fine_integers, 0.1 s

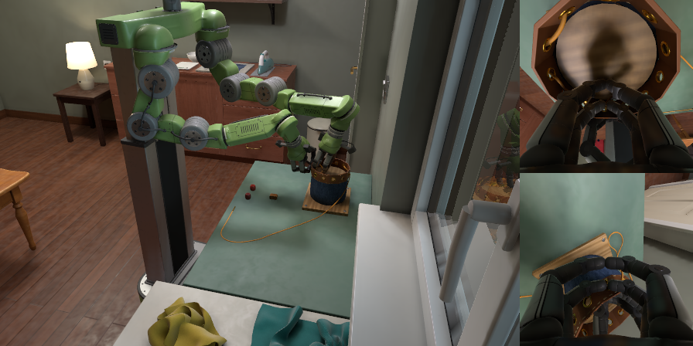R 529 58 923, 26 46 -85, 16 84 51, 0, tips 18 -8 130, 18 5 130, -18 9 131, -18 -8 130. L 584 44 935, -27 4 -96, -15 -99 1, 0, tips 19 4 147, 18 -6 147, -18 -8 147, -18 8 147. Base. Camera 818 -1249 1638, -30 82 -49, 94 35 0
52942,5830,92291,3275,28105,7536,0,1842,-799,12990,1842,532,12957,-1842,874,13052,-1842,-766,13033,58387,4395,93504,-30885,2403,4260,0,1857,437,14718,1842,-623,14719,-1842,-793,14745,-1842,810,14705,0,0,0

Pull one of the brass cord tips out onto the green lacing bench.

52947,5809,92313,3287,28105,7542,0,1842,-756,12951,1842,308,12824,-1842,559,12868,-1842,-409,12840,58152,4416,93305,-30852,2515,4306,0,1857,-63,14318,1842,327,14169,-1842,207,14195,-1842,-190,14156,0,6,2
